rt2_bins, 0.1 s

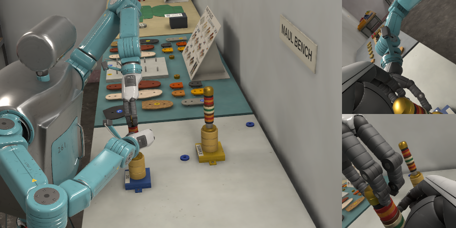R 380 35 169, -54 74 -40, 81 59 0, 15, tips 15 26 124, 16 67 125, 6 45 63. L 375 38 231, 2 0 -100, -31 95 0, 38, tips 15 -20 125, 22 -73 126, 4 -73 125. Base. Camera 844 -1277 902, -23 87 -43, 97 23 -5

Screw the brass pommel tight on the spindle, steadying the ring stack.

0 128 128 128 128 128 128 255 128 128 128 128 128 128 128 128 128 128 128 128 127 129 152 154 128 128 128 128 128 128 128 128 128 128 128 128
